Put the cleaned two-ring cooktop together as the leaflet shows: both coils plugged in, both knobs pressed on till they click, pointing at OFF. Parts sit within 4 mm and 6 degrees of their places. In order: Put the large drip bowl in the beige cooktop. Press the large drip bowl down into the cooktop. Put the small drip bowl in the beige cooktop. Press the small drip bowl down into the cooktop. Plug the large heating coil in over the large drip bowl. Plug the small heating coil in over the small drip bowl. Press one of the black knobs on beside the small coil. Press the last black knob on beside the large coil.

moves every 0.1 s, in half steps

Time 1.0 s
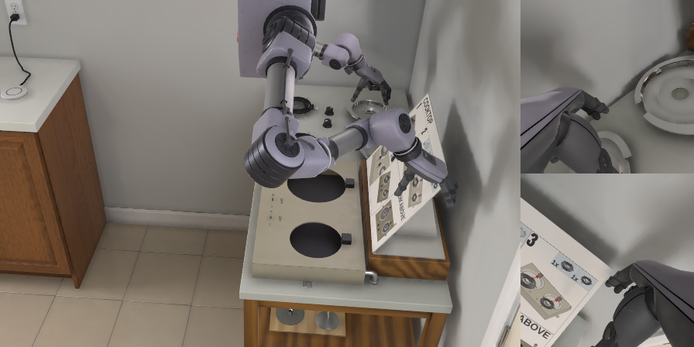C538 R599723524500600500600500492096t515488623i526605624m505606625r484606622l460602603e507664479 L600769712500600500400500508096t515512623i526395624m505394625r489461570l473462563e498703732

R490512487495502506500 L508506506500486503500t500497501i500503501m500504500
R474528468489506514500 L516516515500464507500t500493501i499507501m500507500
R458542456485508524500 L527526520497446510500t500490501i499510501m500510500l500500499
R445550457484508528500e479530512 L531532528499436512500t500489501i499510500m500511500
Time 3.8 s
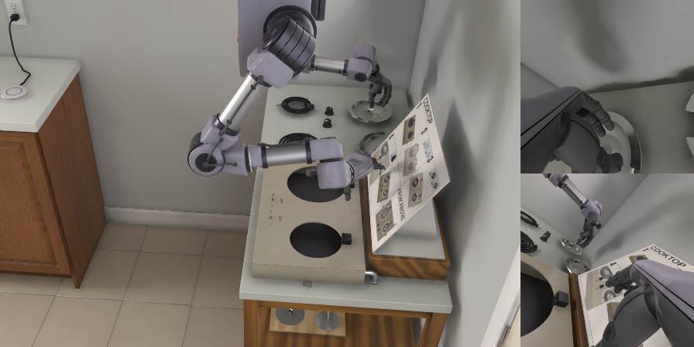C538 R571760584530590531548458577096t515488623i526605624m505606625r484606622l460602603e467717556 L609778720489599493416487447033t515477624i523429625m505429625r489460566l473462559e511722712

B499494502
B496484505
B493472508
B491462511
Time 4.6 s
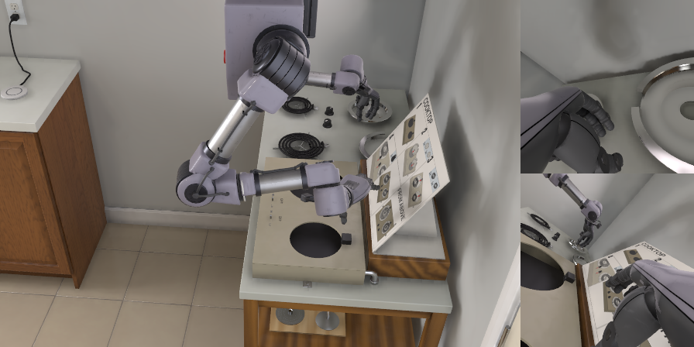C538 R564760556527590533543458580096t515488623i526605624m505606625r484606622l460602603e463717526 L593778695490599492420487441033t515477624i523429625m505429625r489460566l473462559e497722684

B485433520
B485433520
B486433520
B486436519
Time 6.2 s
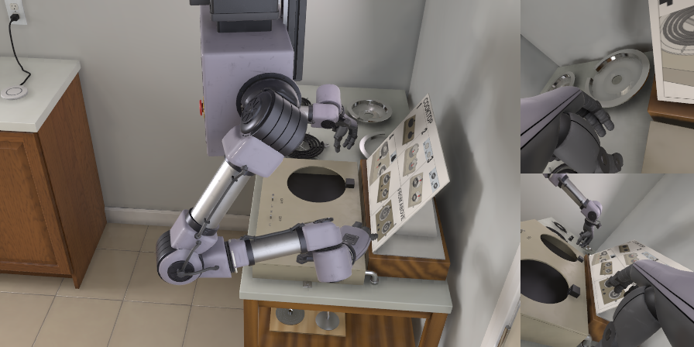C538 R556760510524590536534458584096t515488623i526605624m505606625r484606622l460602603e459717465 L570778652491599491427487433033t515477624i523429625m505429625r489460566l473462559e475722626

L509498514498478503500
L519496529494454505500
L529492539490438507500
L528492543490432507500
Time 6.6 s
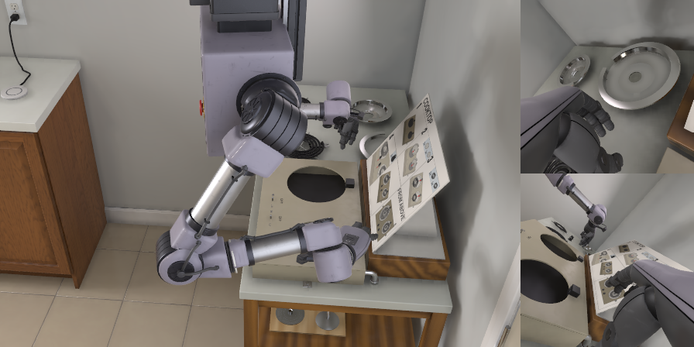C538 R556760510524590536534458584096t515488623i526605624m505606625r484606622l460602603e459717465 L574777657491598483453481414033t515477624i523429625m505429625r489460566l473462559e483724627

L529492544488430506500
L529492544486428505500
L528492546488428503500
L527492545489428502500
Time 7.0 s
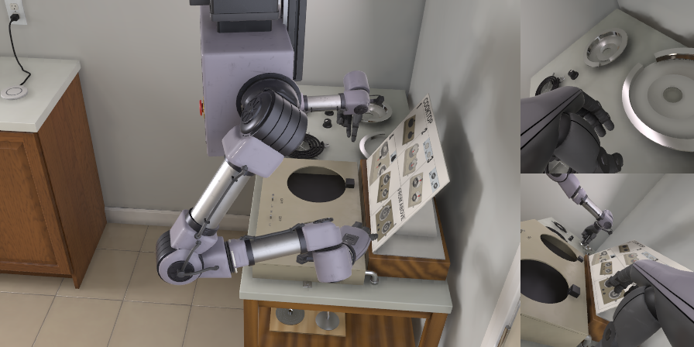C538 R556760510524590536534458584096t515488623i526605624m505606625r484606622l460602603e459717465 L580776666501596471502471404033t515477624i523429625m505429625r489460566l473462559e499723630

L528494543488430499500
L528494543487428498500
L526496542486428495500
L526500542488428493500
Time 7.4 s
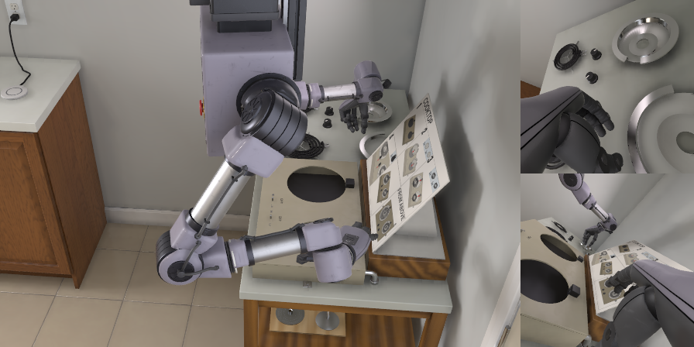C538 R556760510524590536534458584096t515488623i526605624m505606625r484606622l460602603e459717465 L587775675520592467548461421033t515477624i523429625m505429625r489460566l473462559e512719635

L525506541490428493500
L523514537492430491500
L515524526493434490500
L506532512494444491500
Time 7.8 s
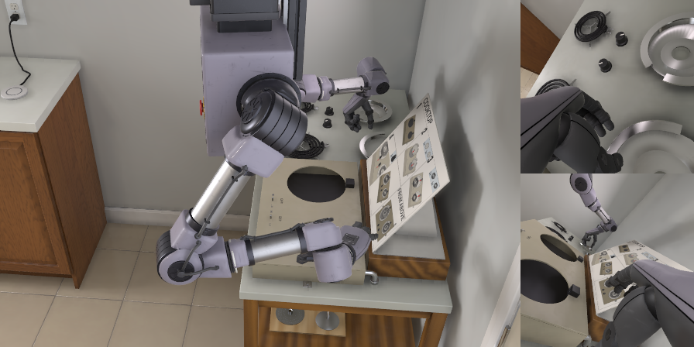C538 R556760510524590536534458584096t515488623i526605624m505606625r484606622l460602603e459717465 L591778682540588476576453455033t515477624i523429625m505429625r489460566l473462559e521714637

L502524501496466495500
hold
hold
L497500500
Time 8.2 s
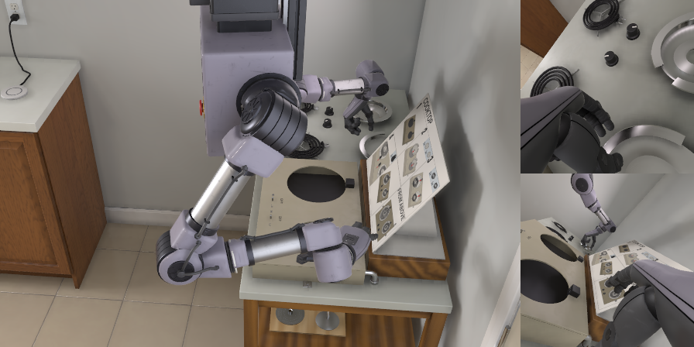C538 R556760510524590536534458584096t515488623i526605624m505606625r484606622l460602603e459717465 L592781682544587479579451463033t515477624i523429625m505429625r489460566l473462559e522714637

L497504500
L498524499502500501500
L501546498
L500558497
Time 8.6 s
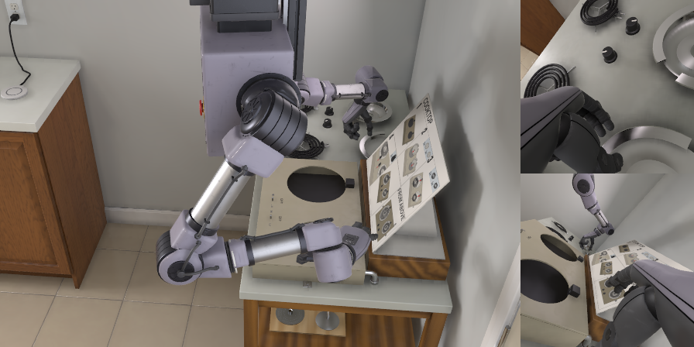C538 R556760510524590536534458584096t515488623i526605624m505606625r484606622l460602603e459717465 L591787681543588479579452463033t515477624i523429625m505429625r489460566l473462559e524715635

L500554500t500499500i500501500m500502500
L500536500t500496500i500505500m500505500
L504518498
L504506498t500496500i500505500m500505500
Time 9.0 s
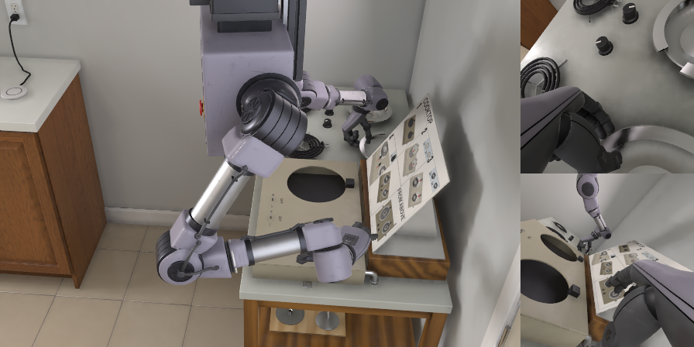C538 R556760510524590536534458584096t515488623i526605624m505606625r484606622l460602603e459717465 L592794681543588479579452463025t515473624i522433625m505434625r489460566l473462559e529714633

L504504498t500496500i500505500m500505500
L506504499i500505500m500505500
L506504499t500496500i500505500m500505500
L504504498t500496500i500505500m500505500
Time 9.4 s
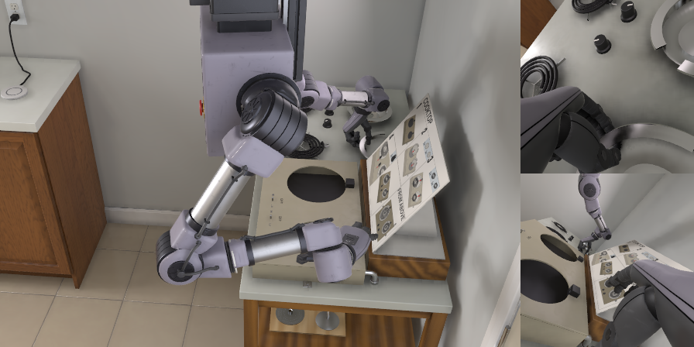C538 R556760510524590536534458584096t515488623i526605624m505606625r484606622l460602603e459717465 L593794681544588480579452463015t515469624i522439625m505440625r489460566l473462559e531714632

L502504497i500505500m500505500
L502504497t500496500i500505500m500505500
Lt500496500i500505500m500505500
Lt500496500i499505500m500505500
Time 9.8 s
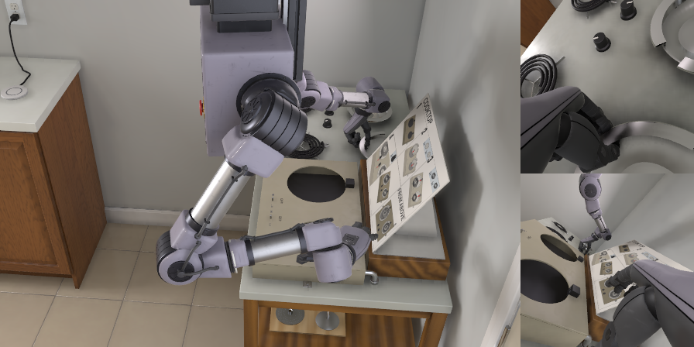C538 R556760510524590536534458584096t515488623i526605624m505606625r484606622l460602603e459717465 L593795681543588480579452463004t515465624i521445626m505446626r489460566l473462559e532713631

Lt500496500i500505500m500505500
Lt500496500m500503500
Lt501489496i500506497m500505497r500500499l500500499
Lt503476490i499512494m500510493r500500497l500500497
Lt504467483i499517491m500514490
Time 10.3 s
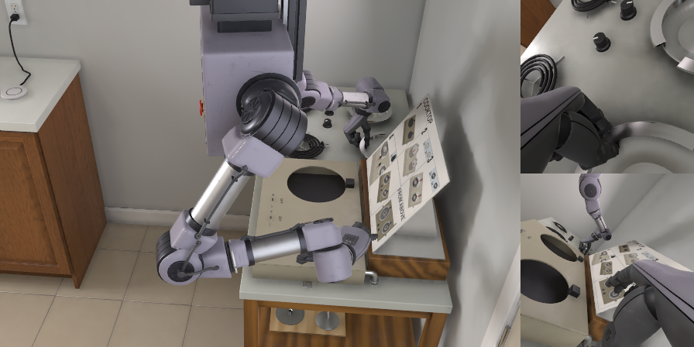C538 R556760510524590536534458584096t515488623i526605624m505606625r484606622l460602603e459717465 L593795681544588480579452463000t515462624i521448625m505449625r489460565l473462558e532713631

L499494502t504470485r500500497
L494466505500508500500i499517492m500515491r500500497l500500498
L483438513502520501500l500500498
L450436530502540501500r500500497l500500498
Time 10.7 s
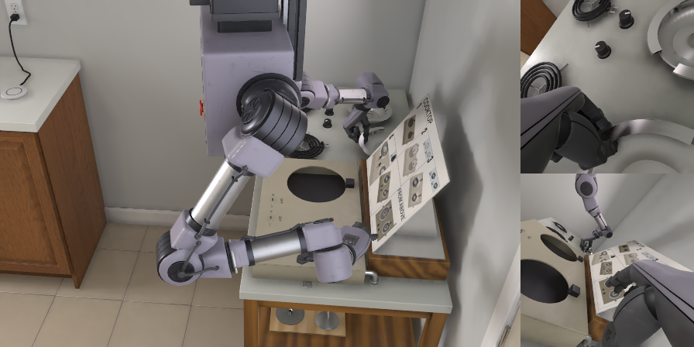C538 R556760510524590536534458584096t515488623i526605624m505606625r484606622l460602603e459717465 L591788682542588478577453457000t515460623i521448625m505449624r489460561l473462555e526715634

L416450547503558502500r500500497l500500498
L393460558502568504500
L391462554502570504500r500499498l500499498
L395460527503570502500
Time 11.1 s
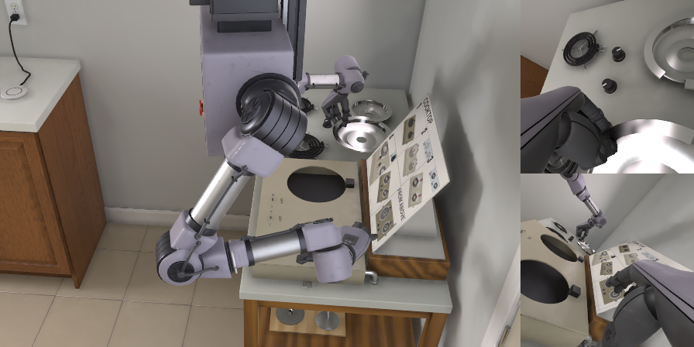C538 R556760510523590536534458584096t515488623i526605624m505606625r484606622l460602603e459717465 L571779691526590465552456427000t515460623i521448625m505449624r489460558l473462553e501710648

L400458491504568501500
L422464440502556501500i499518492r500499499l500499499
L449470400499546502500
L476478378497540500500
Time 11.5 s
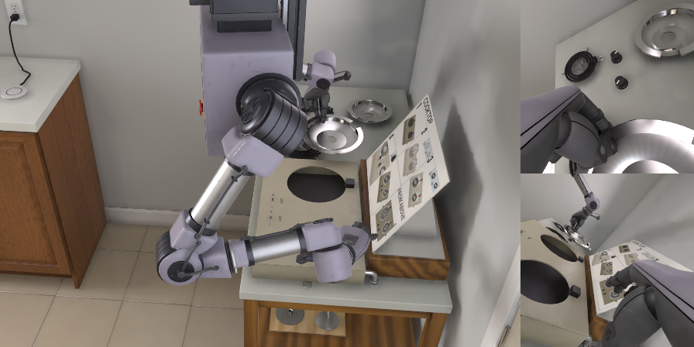C538 R556760510523590536534458584096t515488623i526605624m505606625r484606622l460602603e459717465 L554772681509591461519460410000t515460623i521448625m505449624r488459557l472461552e477693661

L491484374500538500500r500499499l500499499
L501486374500536500500
L505488369500536500500
L506492375500536500500
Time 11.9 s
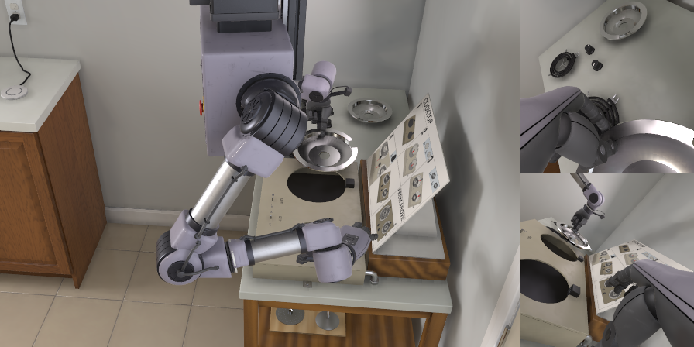C538 R556760510524590536534458584096t515488623i526605624m505606625r484606622l460602603e459717465 L553769655498592461494461408000t515460623i521448625m505449624r488458556l472460551e470704650

L506500380501536498500
L504522404500532500500
L503542435500526500500
L504534468500516500500
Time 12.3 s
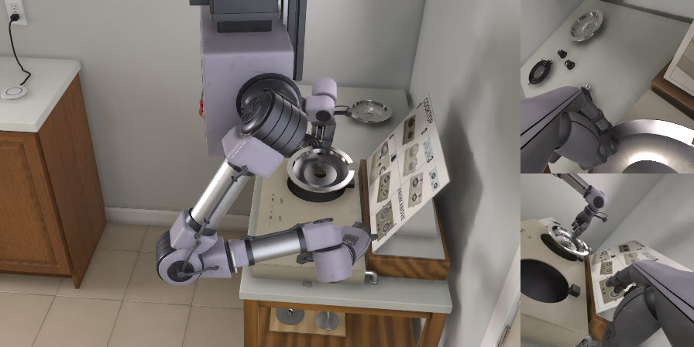C538 R556760510524590536534458584096t515488623i526605624m505606625r484606622l460602603e459717465 L554772635489592463473462412000t515460623i521448625m505449624r488458556l472460551e469722621

L501514488
hold
hold
hold
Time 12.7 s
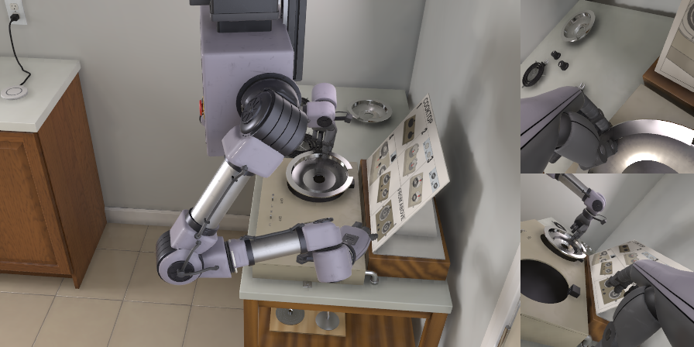C538 R556760510524590536534458584096t515488623i526605624m505606625r484606622l460602603e459717465 L554774634488593464470462412000t515460623i521448625m505449624r488458556l472460551e470724618

hold
L498512499498506503500
L498528499498510506500t503478490i499514493m500511494
L498534499499508504500t501492497i500505498m500504498
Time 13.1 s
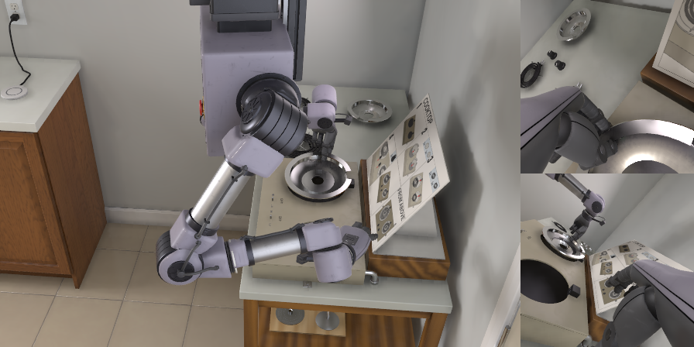C538 R556760510524590536534458584096t515488623i526605624m505606625r484606622l460602603e459717465 L553777633485592464468461414000t515460623i521448625m505449624r488458556l472460551e470724617

L498530499t500501500i500499500m500499500
L498518499
Li500499500
L498498496t500500499m500500499
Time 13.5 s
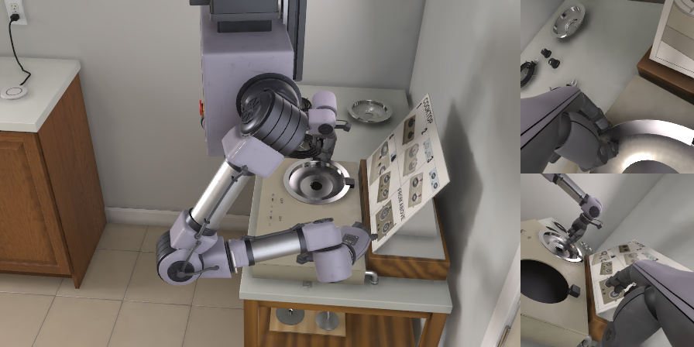C538 R556760510524590536534458584096t515488623i526605624m505606625r484606622l460602603e459717465 L553781633484592464467461414000t515462624i521446625m505448625r488458556l472460551e471725615

L494494491t500502500i500497500m500497500
L494494491t500507500i501491499m500491499r500501503l500501502
L498496496t500511501i501488499m500486500r500501505l500501504
L500496503t500513501i502484499m500483500r500501505l500501504
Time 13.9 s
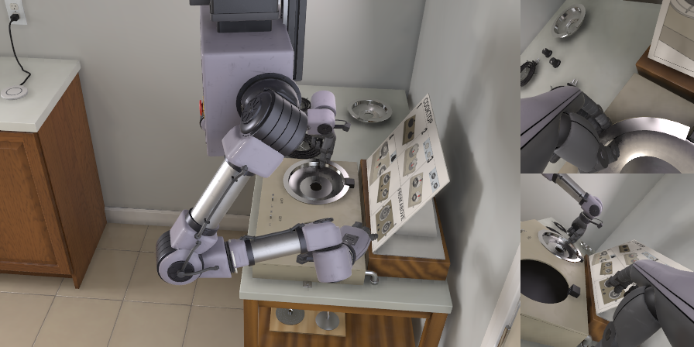C538 R556760510524590536534458584096t515488623i526605624m505606625r484606622l460602603e459717465 L552780632484592464467461414015t515468624i522438625m505439624r488459559l472461553e470725614

L502496507t500509501i501486499m500490501r500501506l500501505
L503496510t500504500i501490499m500497500r500501505l500501504
L503498510m500502500r500501504l500501504
L504498511
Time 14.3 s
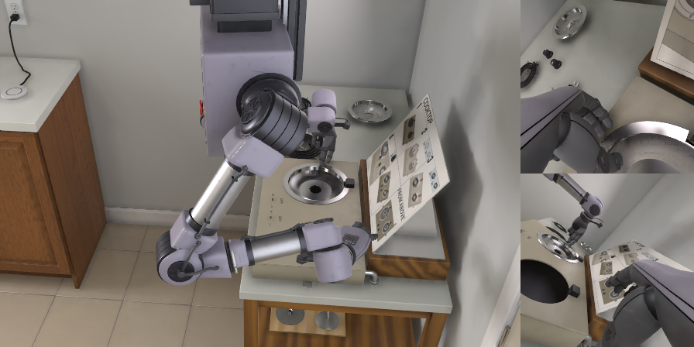C538 R556760510524590536534458584096t515488623i526605624m505606625r484606622l460602603e459717465 L553780633484592464467461414034t515476624i523424624m505430625r489460565l473462558e470724616

L506498509i500500501
Li500503501
Li499506501
Li499506501
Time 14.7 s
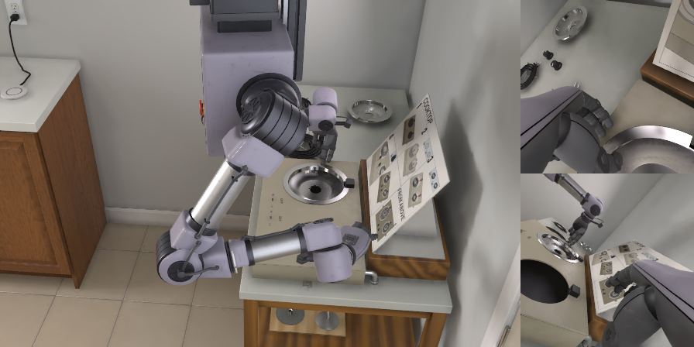C538 R556760510524590536534458584096t515488623i526605624m505606625r484606622l460602603e459717465 L553779635484592464467461414032t515476624i523426625m505431625r489460566l473462559e471724618

hold
L499496502500502500500
L499474502500508500500i500501500
L502454504498516499500
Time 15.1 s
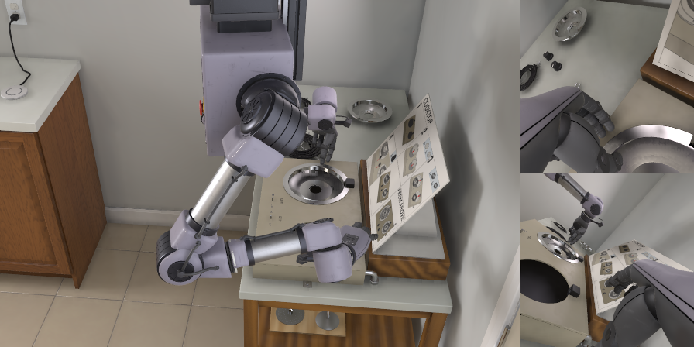C538 R556760510524590536534458584096t515488623i526605624m505606625r484606622l460602603e459717465 L553777635483592464465461415030t515476624i523430625m505431625r489460566l473462559e470724619

L515462524497538500500
L529484544496556502500m500499500
L537502557496564502500
L539510559496568502500i500499500
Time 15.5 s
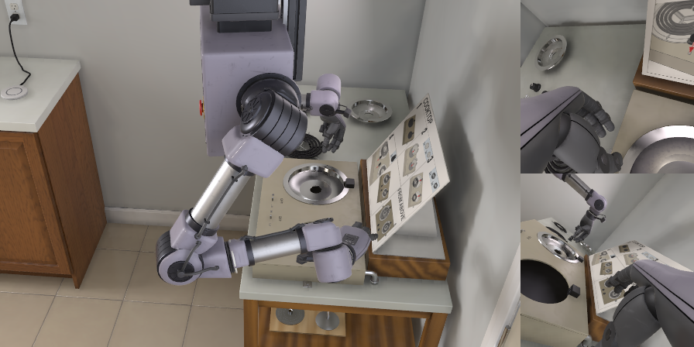C538 R556760510524590536534458584096t515488623i526605624m505606625r484606622l460602603e459717465 L558773642471591470439458433031t515476624i522430625m505430625r489460566l473462559e474718634

L536516556496568502500
L536516556498566503500t500501500m500499500
L536516556498568503500
L535516553499566502500
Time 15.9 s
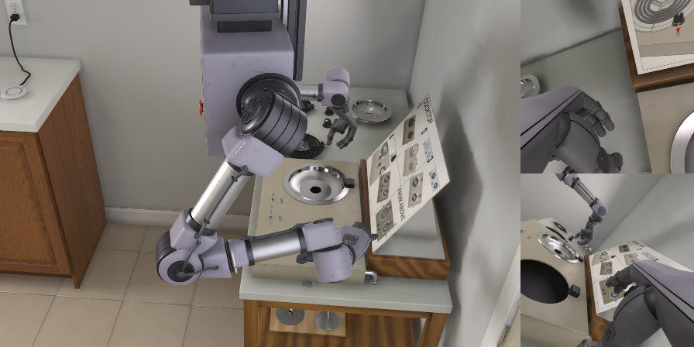C538 R556760510524590536534458584096t515488623i526605624m505606625r484606622l460602603e459717465 L565776655457589486416455471032t515477624i523430625m505429625r489460566l473462559e484715642

L529514549499560502500
L523512542500552503500
L515506526502532501500
hold
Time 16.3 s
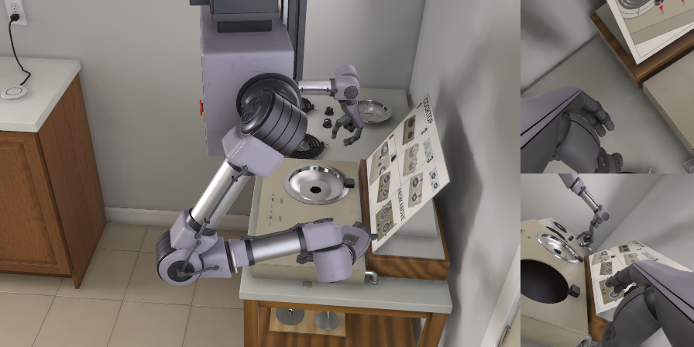C538 R556760510524590536534458584096t515488623i526605624m505606625r484606622l460602603e459717465 L570778664454589501411454502033t515477624i523430625m505429625r489460566l473462559e493715643

L500502500500502500500
hold
hold
B500501500
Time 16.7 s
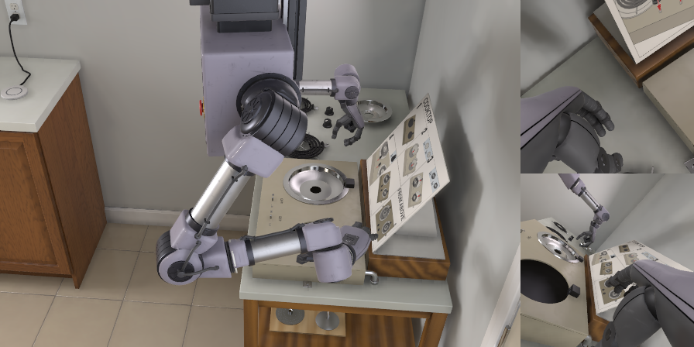C538 R556760510524590536534458584096t515488623i526605624m505606625r484606622l460602603e459717465 L570779664454589502411454503033t515477624i523430625m505429625r489460566l473462559e494715643

B499505497
B496512491
L499498502 B493522485
B491531479
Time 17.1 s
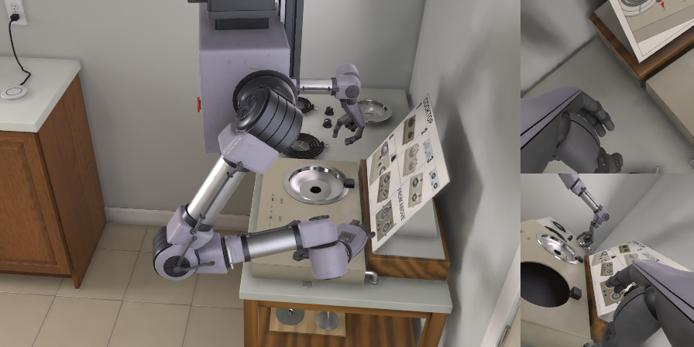C538 R554760513524590535536458583096t515488623i526605624m505606625r484606622l460602603e456717470 L571779666454589503412454505033t515477624i523430625m505429625r489460566l473462559e494715647

B488539473
B486546468
B484553463
B484558460
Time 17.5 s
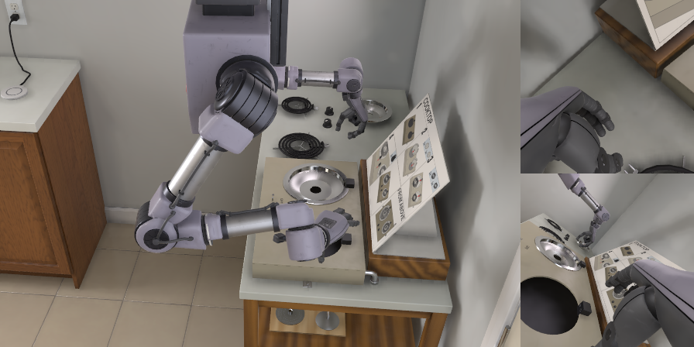C538 R544760526527590533543458580096t515488623i526605624m505606625r484606622l460602603e443717491 L575779677454588507412453513033t515477624i523430625m505429625r489460566l473462559e497715665

B482564456
B481567454
B480570452
B481569453
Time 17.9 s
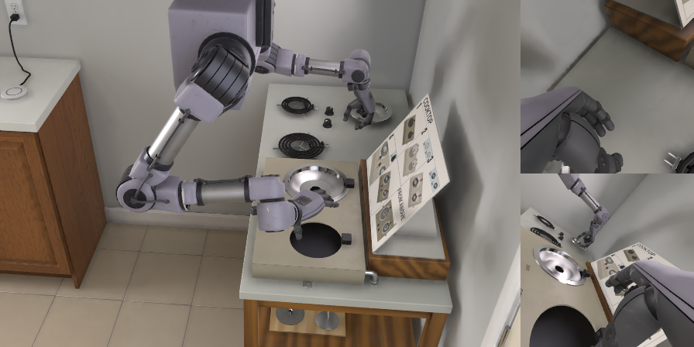C538 R533760546531590529553458573096t515488623i526605624m505606625r484606622l460602603e428717525 L583779692455588513415453524033t515477624i523430625m505429625r489460566l473462559e505715690

B481568453
B481567453
B482564456
B483561458
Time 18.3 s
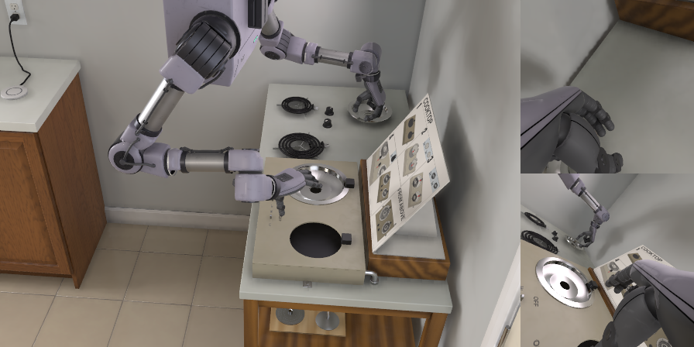C538 R524760568535590525563458565096t515488623i526605624m505606625r484606622l460602603e418717561 L594779705457588519419453535033t515477624i523430625m505429625r489460566l473462559e516715714

B484556461
B486549466
B488542471
B490535476
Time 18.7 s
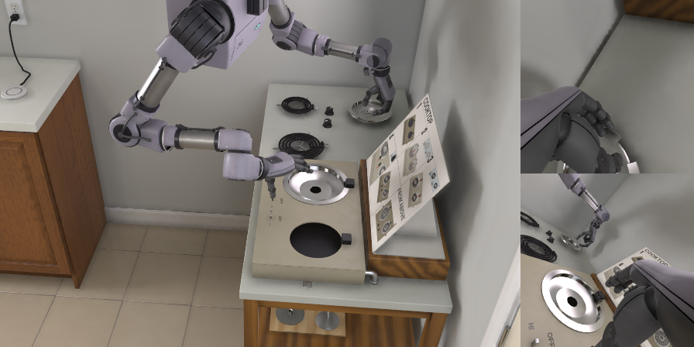C538 R520760585538590521569458559096t515488623i526605624m505606625r484606622l460602603e413717589 L604779715460589523423453544033t515477624i523430625m505429625r489460566l473462559e527715731

B492526482
B495513487
hold
hold
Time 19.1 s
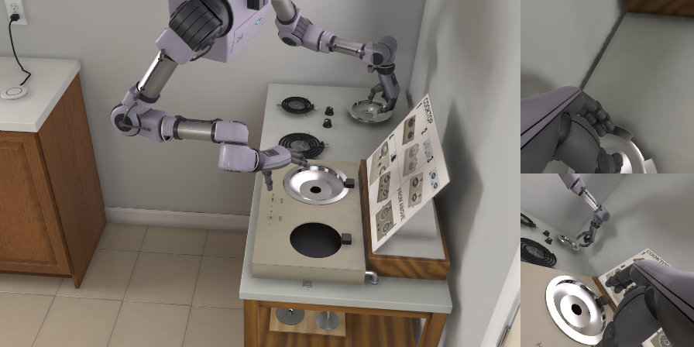C538 R519760590538590519571458556096t515488623i526605624m505606625r484606622l460602603e412717599 L607778717461589524425454547033t515477624i523430625m505429625r489460566l473462559e531715737

hold
hold
hold
hold
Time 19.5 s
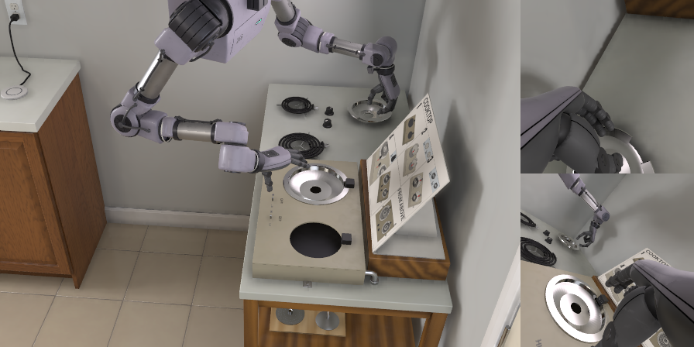C538 R519760590538590519571458556096t515488623i526605624m505606625r484606622l460602603e412717599 L607779716461589524425454547033t515477624i523430625m505429625r489460566l473462559e531715736

hold
L525488503502522501500
L548482506502544501500
L554502505502554501500
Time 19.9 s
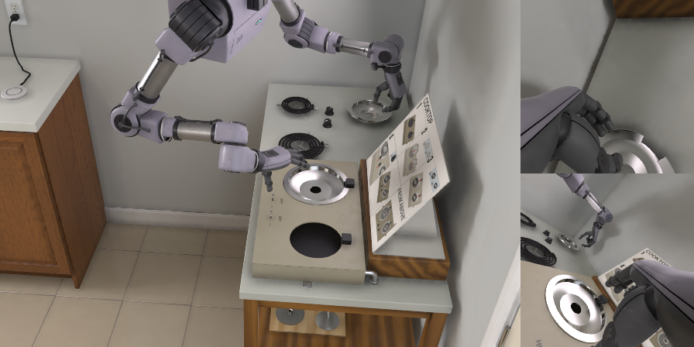C538 R519760590538590519571458556096t515488623i526605624m505606625r484606622l460602603e412717599 L614776718466588532435453560033t515477624i523430625m505429625r489460566l473462559e536715734

L536528502502552504500
L516528499502536504500
hold
L500500503501502498500
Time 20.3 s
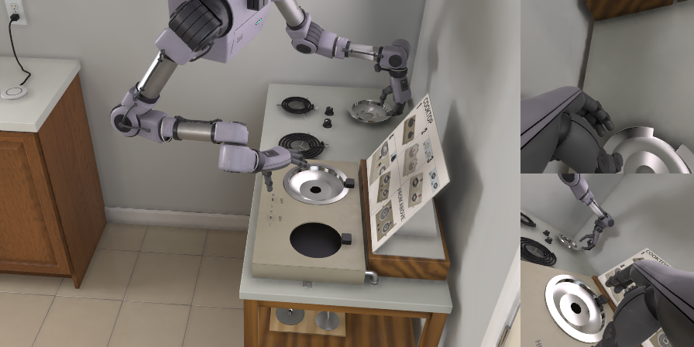C538 R519760590538590519571458556096t515488623i526605624m505606625r484606622l460602603e412717599 L617780718472587540450451572033t515477624i523430625m505429625r489460566l473462559e542716726

hold
L500504500
L502526501
L500548500
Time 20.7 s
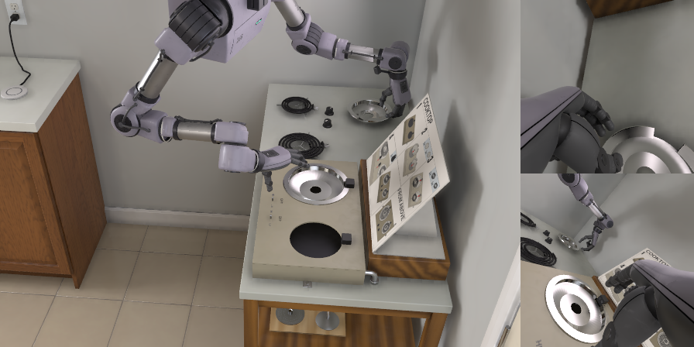C538 R519760590538590519571458556096t515488623i526605624m505606625r484606622l460602603e412717599 L617784718472587540450451571033t515477624i523430625m505429625r489460566l473462559e542717725

L500558497
L498556499500502497500t500499500i500502500m500501500
L499538502t500496500i499505500m500504500
L496518505501500498500
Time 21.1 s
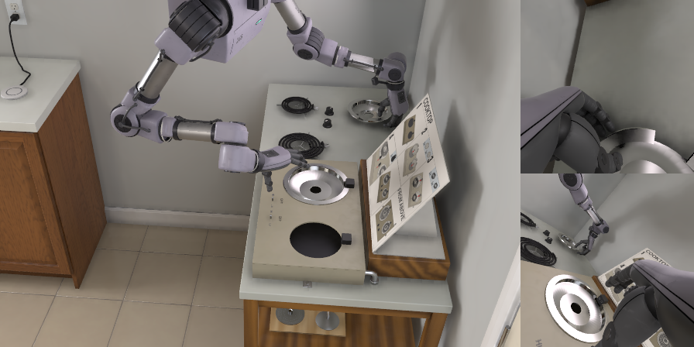C538 R519760590538590519571458556096t515488623i526605624m505606625r484606622l460602603e412717599 L617794718473588540450452572028t515475624i522433626m505431625r489460566l473462559e543719720

L499506504t500496500i499506500m500504500
L498504503t500497500i499506500m500504500
L498504503t500497501i499506500m500504501
L496504505t500497500i499506499m500504500
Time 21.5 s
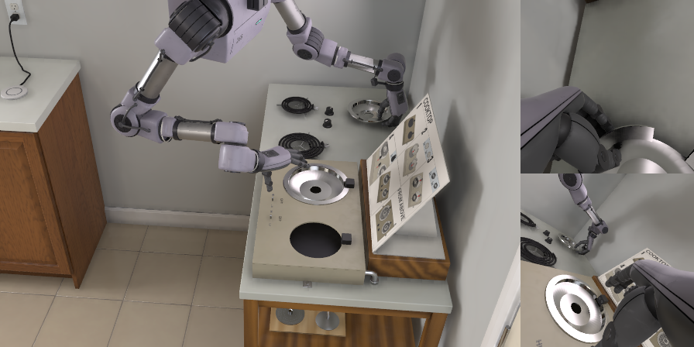C538 R519760590538590519571458556096t515488623i526605624m505606625r484606622l460602603e412717599 L617794719473588540449452571018t515471624i522440626m505436626r489460566l473462559e542719720

L496504505t500496500i499506500m500505500
L496504505t500495500i500505500m500506500
Li500505500m500505500
Lt500496500i499506500m500505500
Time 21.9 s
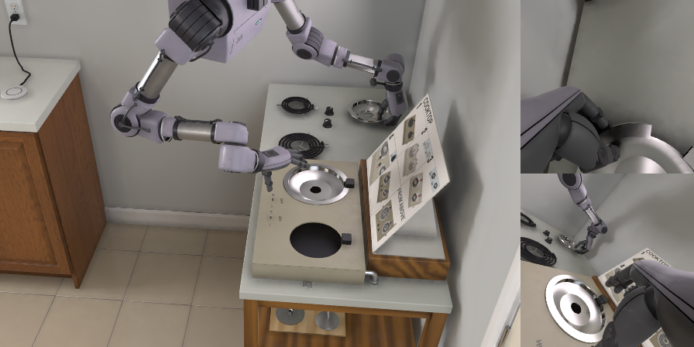C538 R519760590538590519571458556096t515488623i526605624m505606625r484606622l460602603e412717599 L616795720473588540449452572007t515466625i521445626m505442625r489460566l473462559e542719721

Lt500495500m500506500
Lt500495500m500505500
Lt500499500i500504499m500501500
Lt501490497i499509497m500503498r500500499l500500499
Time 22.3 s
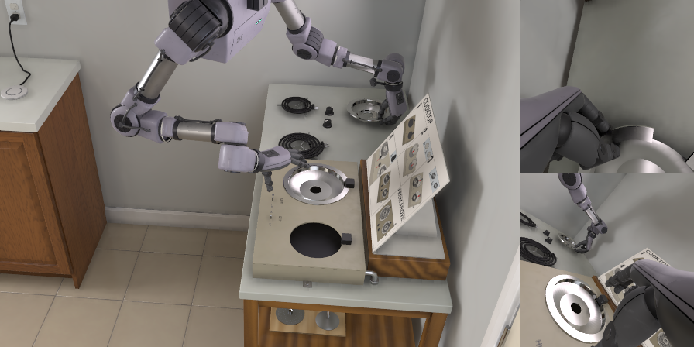C538 R519760590538590519571458556096t515488623i526605624m505606625r484606622l460602603e412717599 L616795720473588540449452571004t515466625i521447626m505447625r489460566l473462559e542719721

Lt502481493i499513495m500506496r500500497l500500497
Lt503474489i499515494m500509494
L500496500r500500497
L500470497500494500500t503475490i499515494m500507497r500500497l500500498
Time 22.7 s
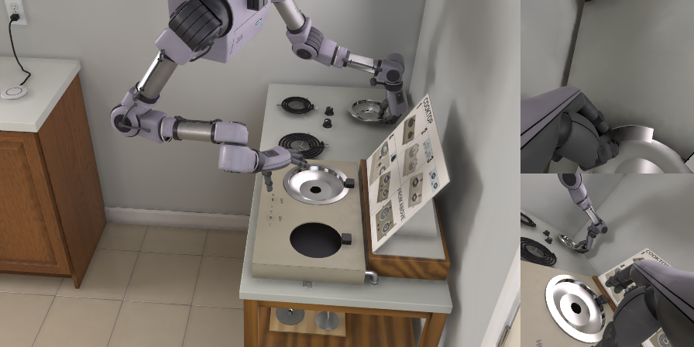C538 R519760590538590519571458556096t515488623i526605624m505606625r484606622l460602603e412717599 L616794720473587540449452571000t515463624i521449626m505450623r489460562l473462556e542719721

L496442492498486499500t503476490m500507497l500500498
L482430467498470499500m500508496r500500497l500500498
L464434438498456499500r500499497l500499498
L452440417498446499500
